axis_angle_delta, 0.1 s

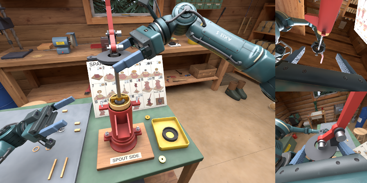R 451 -23 388, -11 90 -42, 99 13 3, 91. L 459 149 225, 0 -91 41, 100 0 0, 104. Base. Head -11 34. Camera 117 -18 508, 81 -16 -57, -20 -98 0

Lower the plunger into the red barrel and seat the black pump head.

right position: -0.2 -0.1 0.3; rotation: 0.67 -0.74 -0.02 0.7; gripper: 8.1
left position: -0.1 0.0 0.1; rotation: -0.12 -0.99 -0.07 0.1
base: 0.0 0.0 0.0
head: 0.1 -0.1
